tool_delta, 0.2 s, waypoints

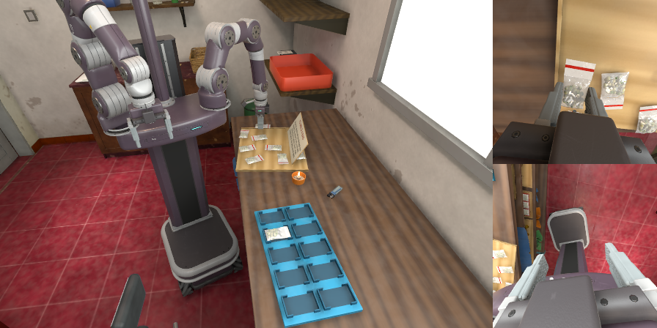R -321 461 750, 0 100 0, -90 0 -44, 94. L 48 732 1295, 0 100 0, -11 0 -99, 38. Base. Camera 785, -3 61 79, 100 4 0

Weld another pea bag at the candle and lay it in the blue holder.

R500500500500500500500 L508541489500500500494 B500500500
